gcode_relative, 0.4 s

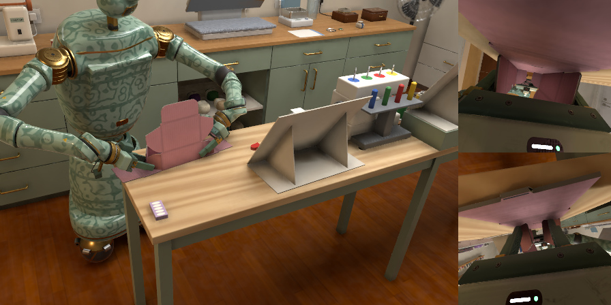R 555 -178 780, 16 83 -54, -98 19 0, 54. L 587 9 783, -15 -85 -50, 98 -18 0, 104. Base. Camera 1482 -846 1515, -55 65 -52, 74 67 5

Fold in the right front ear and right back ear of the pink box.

T1 G91 G1 X6.8 Y35.2 Z4.0 A5.9 B-1.2 C0.2 S57.6
T2 G91 G1 X0.0 Y0.0 Z0.0 A0.0 B0.0 C0.0 S99.0
